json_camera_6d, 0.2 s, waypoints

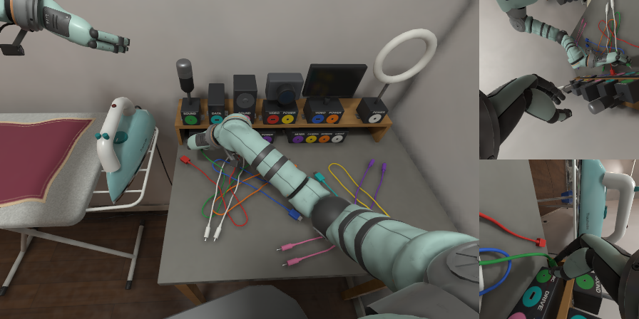R -126 -44 713, -13 1 99, -99 7 -13, 2, tips 11 28 105, 14 47 106, 5 37 53. L -244 -233 456, 43 -23 87, -84 -44 30, 20, tips 13 -23 105, 18 -55 105, 4 -56 105. Base. Head -19 46. Camera 606, 3 -61 -79
{"right": {"position": [-0.126, -0.044, 0.713], "rotation": [0.069, 0.998, 0.000, -0.989, 0.069, -0.131], "gripper": 0.002, "thumb": [0.011, 0.028, 0.105], "index": [0.014, 0.047, 0.106], "middle": [0.005, 0.037, 0.053]}, "left": {"position": [-0.244, -0.233, 0.456], "rotation": [-0.314, 0.869, 0.383, -0.845, -0.440, 0.304], "gripper": 0.020, "thumb": [0.013, -0.023, 0.105], "index": [0.018, -0.055, 0.105], "middle": [0.004, -0.056, 0.105]}, "base": [0.000, 0.000, 0.000], "head": [-0.332, 0.811]}

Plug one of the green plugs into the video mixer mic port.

{"right": {"position": [-0.155, -0.034, 0.722], "rotation": [-0.009, 1.000, 0.019, -0.999, -0.008, -0.046], "gripper": 0.000, "thumb": [0.014, 0.042, 0.100], "index": [0.016, 0.033, 0.100], "middle": [0.005, 0.037, 0.054]}, "left": {"position": [-0.245, -0.232, 0.456], "rotation": [-0.314, 0.869, 0.383, -0.845, -0.440, 0.305], "gripper": 0.020, "thumb": [0.013, -0.023, 0.105], "index": [0.018, -0.056, 0.106], "middle": [0.004, -0.056, 0.105]}, "base": [0.000, 0.000, 0.000], "head": [-0.332, 0.811]}
